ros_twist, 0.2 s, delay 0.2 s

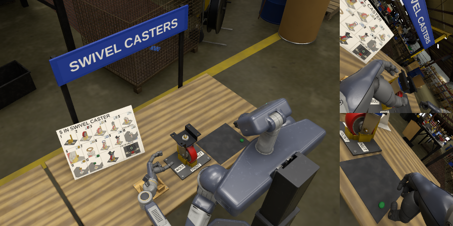R 349 -334 105, 0 0 -100, 92 39 0, 20, tips 17 23 107, 17 71 108, 6 43 74, -10 40 66, -21 39 59. L 400 199 235, 2 -100 0, -100 -2 10, 70, tips 15 -4 125, 24 -89 126, 7 -89 125, -10 -40 66, -21 -39 59. Base. Camera -310 731 1472, 55 -43 -72, -63 -78 -1

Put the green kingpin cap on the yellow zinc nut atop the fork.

right_twist: {linear: {x: -0.012, y: -0.017, z: -0.173}, angular: {x: 0.01, y: 0.02, z: 0.04}}
right_gripper: {position: 0.020}
right_thumb: {thumb_x: 0.000, thumb_y: 0.000, thumb_z: 0.000}
right_index: {index_x: 0.000, index_y: 0.000, index_z: 0.000}
right_middle: {middle_x: 0.000, middle_y: 0.000, middle_z: 0.000}
right_ring: {ring_x: 0.000, ring_y: 0.000, ring_z: 0.000}
right_little: {little_x: 0.000, little_y: 0.000, little_z: 0.000}
left_twist: {linear: {x: 0.001, y: 0.002, z: -0.001}, angular: {x: 0.00, y: 0.00, z: 0.00}}
left_gripper: {position: 0.070}
left_thumb: {thumb_x: 0.000, thumb_y: 0.000, thumb_z: 0.000}
left_index: {index_x: 0.000, index_y: 0.000, index_z: 0.000}
left_middle: {middle_x: 0.000, middle_y: 0.000, middle_z: 0.000}
left_ring: {ring_x: 0.000, ring_y: 0.000, ring_z: 0.000}
left_little: {little_x: 0.000, little_y: 0.000, little_z: 0.000}
cmd_vel: {linear: {x: 0.000, y: 0.000}, angular: {z: 0.00}}
